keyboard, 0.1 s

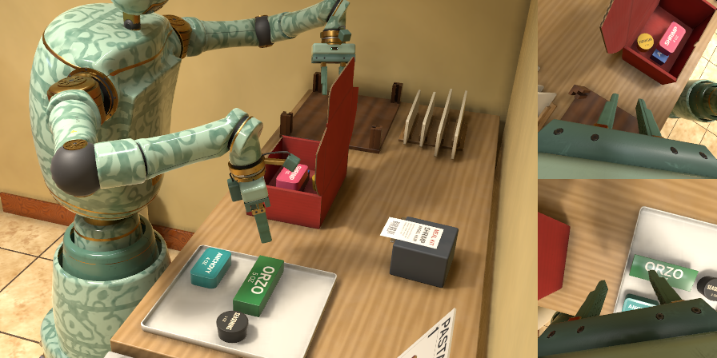R 0 726 1113, 21 98 4, 15 1 -99, 72. L 180 654 1652, 1 90 -43, -100 0 -2, 32. Base. Camera 832, 1 49 87, 100 -2 0

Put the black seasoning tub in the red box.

R> a7 f1 s24 q1 z3
